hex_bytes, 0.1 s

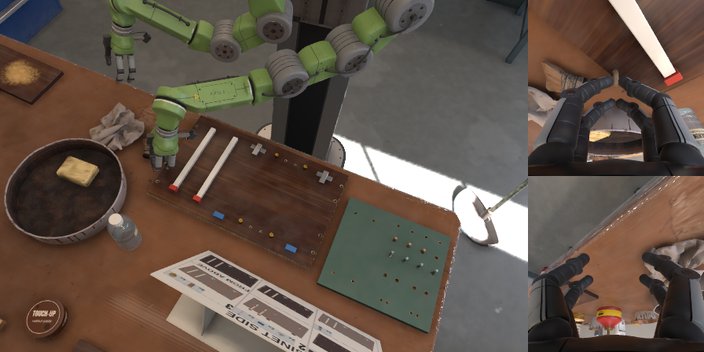R -447 969 942, -30 94 -16, 50 1 -87, 72, tips 18 -44 146, 18 44 146, -18 44 146, -18 -44 146. L -281 1013 616, -28 95 -11, 34 -1 -94, 5, tips 18 10 147, 18 -11 147, -18 -7 146, -18 7 146. Base. Camera 1064, 2 87 50, 100 -3 0

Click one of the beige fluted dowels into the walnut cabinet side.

8008008008008008006C7800800800800800800800800800800800800800800800800800800F0B80080F8028007E68078007F180280080F802800800800
